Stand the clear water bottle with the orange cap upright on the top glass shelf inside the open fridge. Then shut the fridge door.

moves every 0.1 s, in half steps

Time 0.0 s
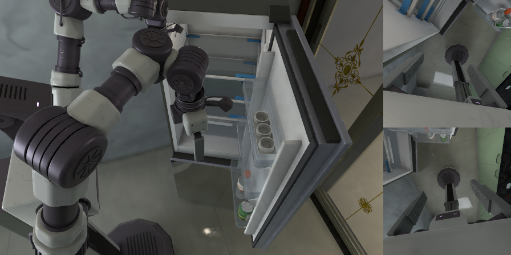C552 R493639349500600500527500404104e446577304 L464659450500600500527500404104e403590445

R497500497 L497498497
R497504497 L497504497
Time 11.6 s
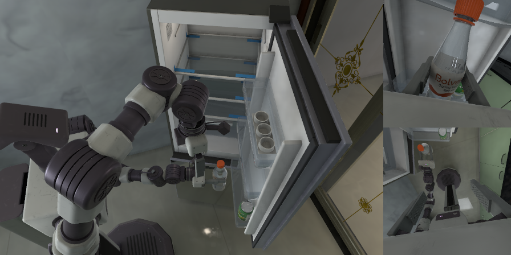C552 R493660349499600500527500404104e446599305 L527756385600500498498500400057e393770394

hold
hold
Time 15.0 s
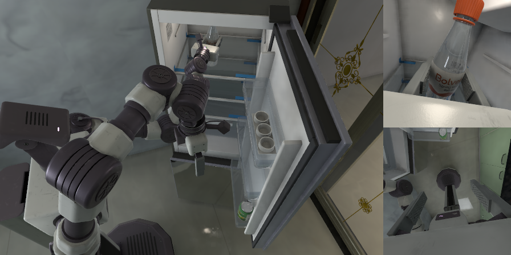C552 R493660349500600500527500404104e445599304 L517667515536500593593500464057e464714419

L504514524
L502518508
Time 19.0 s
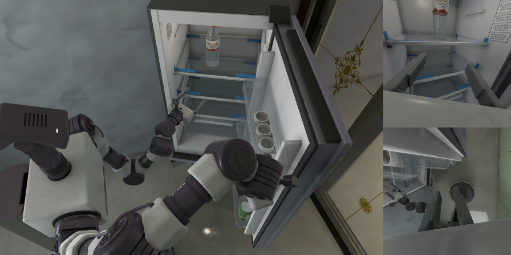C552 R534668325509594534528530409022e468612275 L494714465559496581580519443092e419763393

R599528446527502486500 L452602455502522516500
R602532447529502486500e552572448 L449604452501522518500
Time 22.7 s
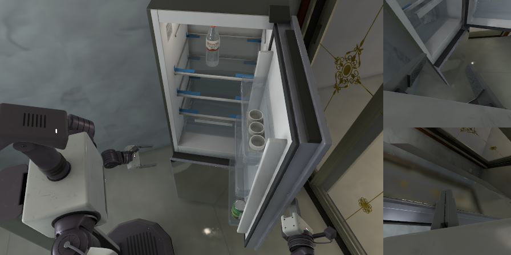C552 R568697335512520597561576477000e492681249 L437787430577551538521536409092e321738416

R381496518506478500500
R372496525508476500500
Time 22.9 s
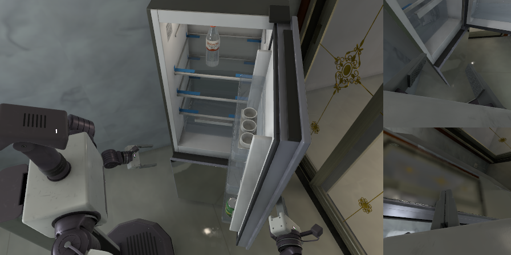C552 R557697337505518598562576483000e488682243 L437787430577551538521536409092e321739416

R374496530508478500500
R374498539507478502500
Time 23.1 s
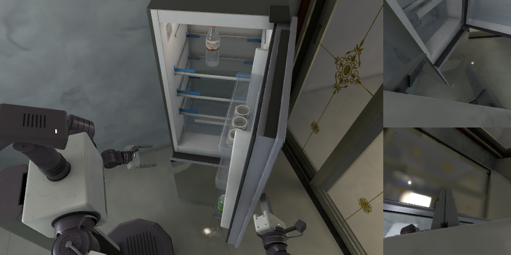C552 R545697340498515599563577490000e485684238 L437787430577551538521536409092e321739416

R378498546504480501500 L499500502
R380498556504480501500
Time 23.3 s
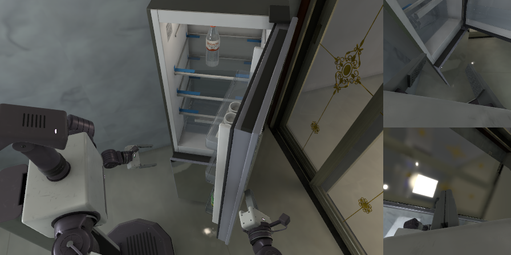C552 R533697344491514599563577495000e482686235 L437787430577551538521536409092e321739416

R384498563502480501500e496510499
R388498568502482501500e506506509
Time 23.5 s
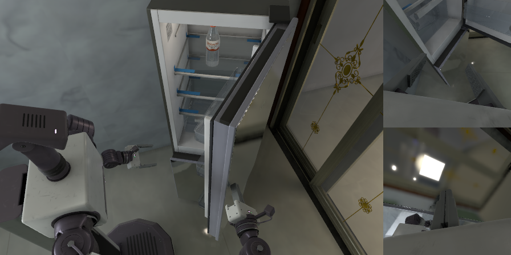C552 R522697350485513598563578500000e482688235 L437787430577551538521536409092e322739416

R391496573502482501500e513502517
R399498577501484502500e520508528
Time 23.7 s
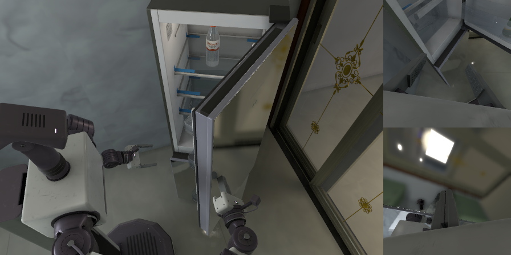C552 R512696357479512597563578504000e483688236 L437787430577551538521536409092e322739416

R402498583500484500500
R408498587500484500500
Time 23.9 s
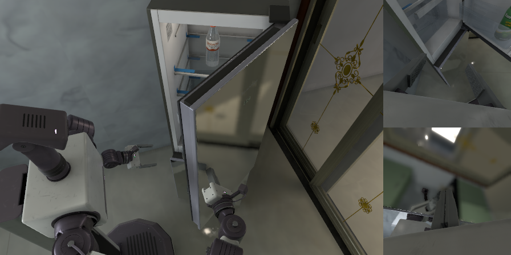C552 R502696364474512596562578507000e486689240 L437787430577551538521536409092e322739416

R411500591500486500500 L498500501
R418500595500488500500
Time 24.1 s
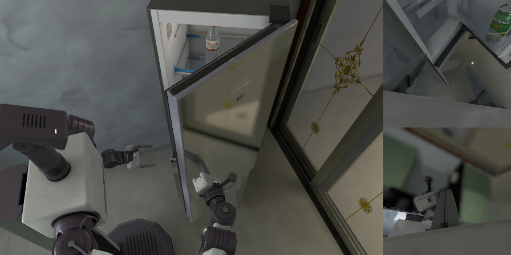C552 R494696373469512594562578511000e490690246 L437787430577551538521536409092e322739416

R421498598500488500500e542508584
R429498602502490501500e540508593
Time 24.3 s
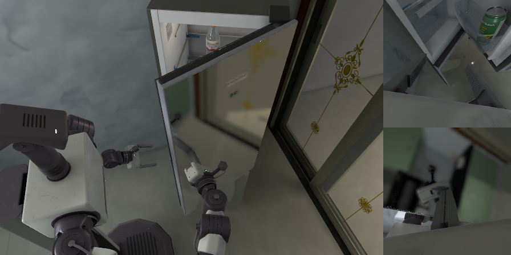C552 R486696383465511593561578513000e494691254 L437787430577551538521536409092e322739416

R435498605502492499500
R442500607500494500500
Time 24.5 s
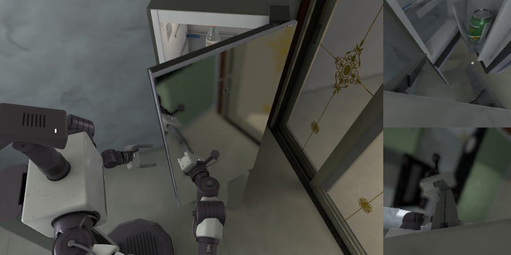C552 R480696393462510592560578516000e497692264 L437787430577551538521536409092e322739416

R447498610500496500500
R454498614e519504615
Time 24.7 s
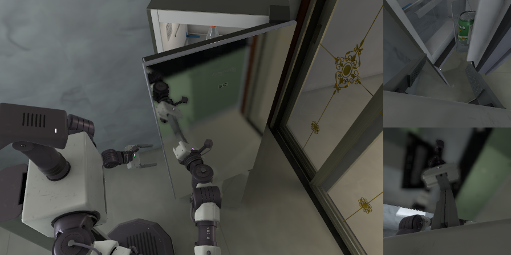C552 R475696404461511591560578517000e500693275 L437787430577551538521536409092e322739416

R461498616e512498621
R470500616
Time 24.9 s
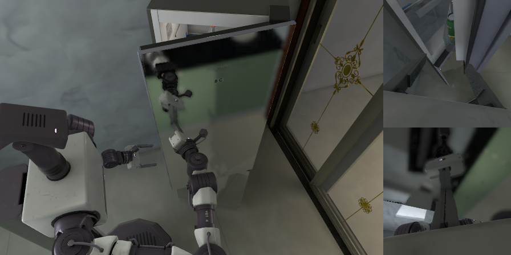C552 R471696416460510591560578517000e502693287 L437787430577551538521536409092e322739416

R476500616
R483500612502504499500
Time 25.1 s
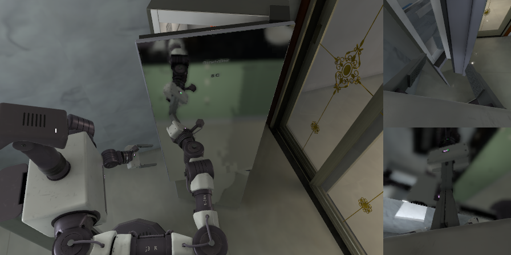C552 R468697427460511591560578517000e501693299 L437787430577551538521536409092e322739416

R488498609501506498500e483498604
R493498597501508498500e480492595
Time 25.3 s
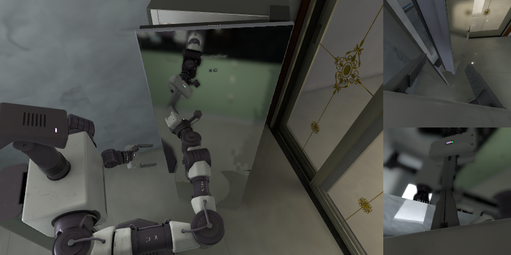C552 R467697439462510592560578516000e500694310 L437787431577551538521536409092e322739416

R497496582500508500500
R501498564500506500500
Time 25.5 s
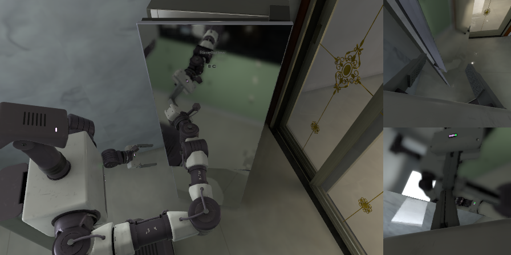C552 R466697448464510593561578515000e498693318 L437787431577551538521536409092e322739416

R504496551502506499500
R503498534
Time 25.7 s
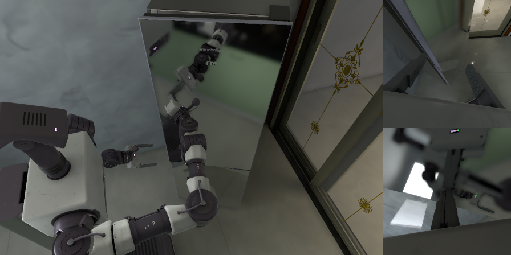C552 R467696454465510593561578514000e496692323 L437787431577551538521536409092e322739416

R502498522500504500500
R501498510
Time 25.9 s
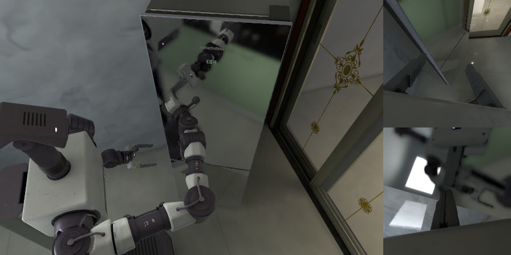C552 R467697457466510594561578514000e495693326 L437787431577551538521536409092e322739416

hold
hold
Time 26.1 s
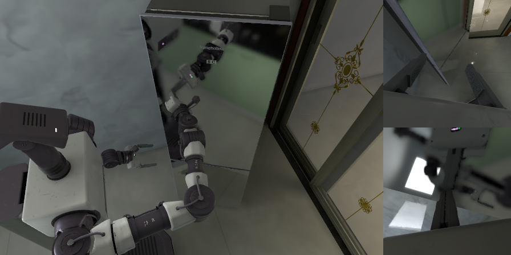C552 R467696457467510594561578513000e495692326 L437787430577551538521536409092e322739416

hold
R500498485500500500540
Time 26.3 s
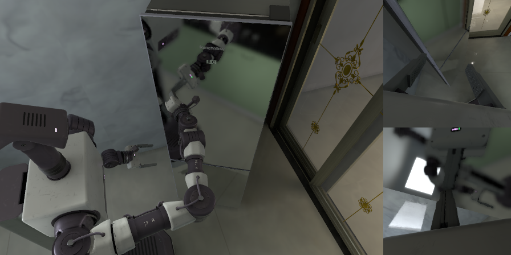C552 R467696457467510594561578513000e495693326 L437787430577551538521536409092e322739416

R502496468500500500540
R504496445500500500540e518500454
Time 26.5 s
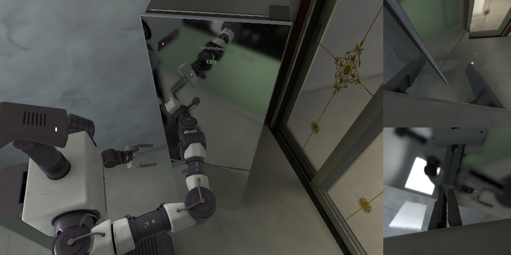C552 R467696454467510594561578513010e496693324 L437787431577551538521536409092e322739416

R503494429502500499540e522496438
R505494414502500499540e523498425
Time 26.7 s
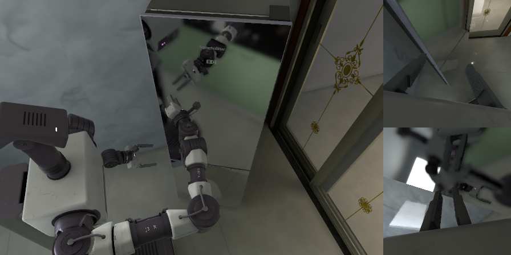C552 R468696447467510594562578513027e498692318 L437787431577551538521536409092e322739416

R506492407500500500540e520502416
R503492412500500500540e516504421
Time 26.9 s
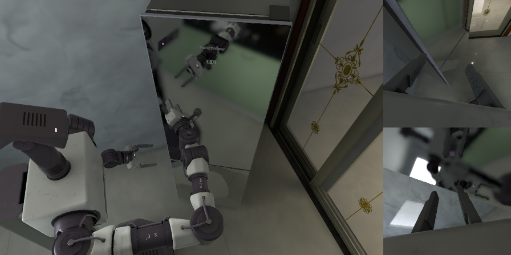C552 R469695437468510594562578513045e500693310 L437787430577551538521536409092e322739416

R502494425500498500540
R501496444500498500540
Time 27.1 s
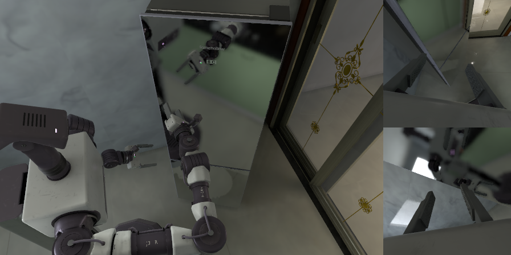C552 R469695431467510594562578513063e501693302 L437787430577551538521536409092e322739416

R500496461500498500540
R499498480500500500536
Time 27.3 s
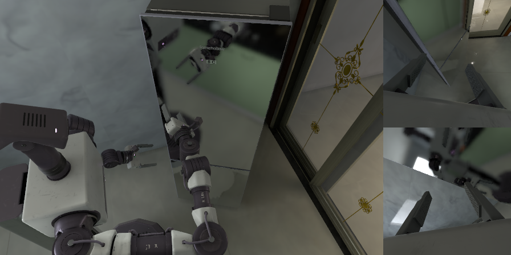C552 R469695427467510594562578513081e502693298 L437787430577551538521536409092e322739416

hold
hold
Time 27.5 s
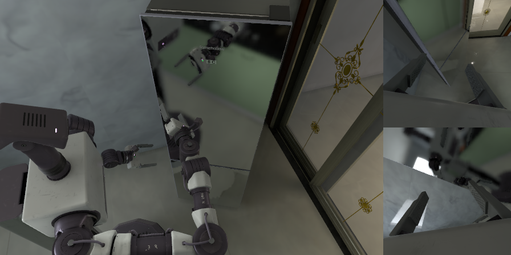C552 R469695427467510594562578513099e502693298 L437787430577551538521536409092e322739416

hold
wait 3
R500498494
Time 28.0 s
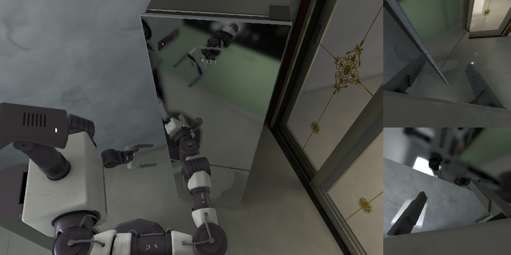C552 R469695427467510594562578513104e502693298 L437787430577551538521536409092e322739416

R500500494
R500500494
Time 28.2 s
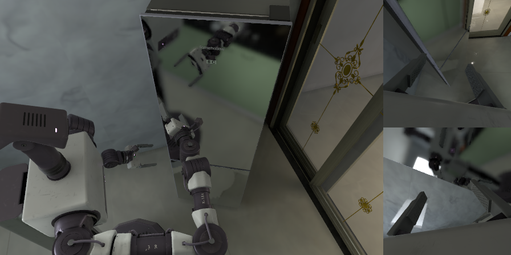C552 R470695427467510594562578513104e502693297 L437787431577551538521536409092e322739416

hold
hold
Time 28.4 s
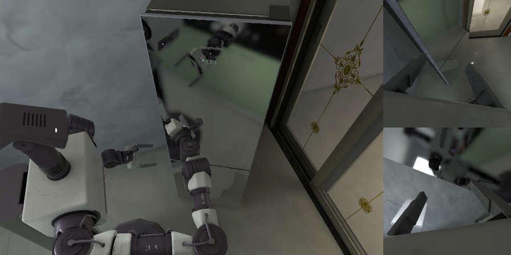C552 R470695427467510594562578513104e502693297 L437787430577551538521536409092e322739416

hold
hold
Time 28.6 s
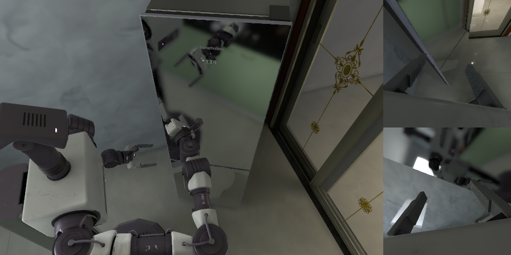C552 R470695427467510594562578513104e502693297 L437787431577551538521536409092e322739416

hold
hold
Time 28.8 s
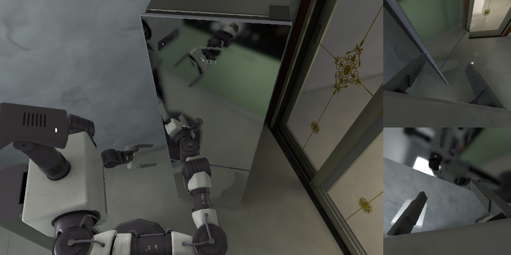C552 R470695427467510594562578513104e502693297 L437787431577551538521536409092e322739416

hold
hold
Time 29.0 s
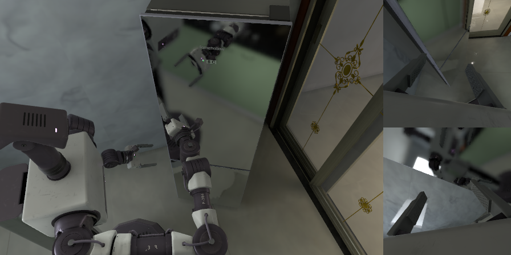C552 R470695427467510594562578513104e502693297 L437787431577551538521536409092e322739416

done
